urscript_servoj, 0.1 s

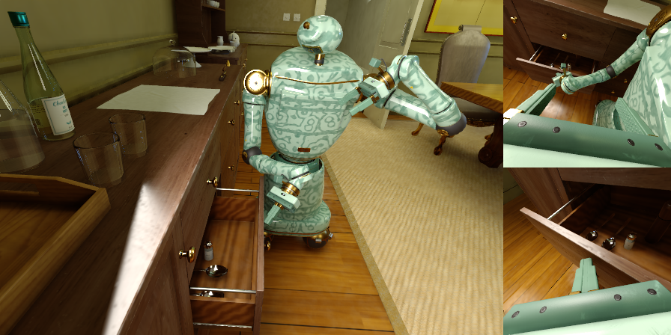R joints 32 4 -40 98 99 113 40, 577 -168 213, 60 -54 -59, -68 -73 -2, 0. L joints 88 50 -30 144 -97 91 -20, 380 84 585, 5 -77 -64, -100 -6 -1, 110. Torso joints 103. Camera 1293 -225 833, -87 -1 -49, -4 100 4
servoj([0.5670, 0.0654, -0.7031, 1.7041, 1.7257, 1.9696, 0.7024]) # right
rq_move(255) # right
servoj([1.5412, 0.8672, -0.5209, 2.5201, -1.7007, 1.5844, -0.3503]) # left
rq_move(0) # left
set_torso([0.103])

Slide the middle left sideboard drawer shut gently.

servoj([0.5614, 0.0654, -0.6520, 1.6788, 1.6289, 2.0284, 0.7189]) # right
servoj([1.5441, 0.8650, -0.5221, 2.5226, -1.7025, 1.5849, -0.3454]) # left
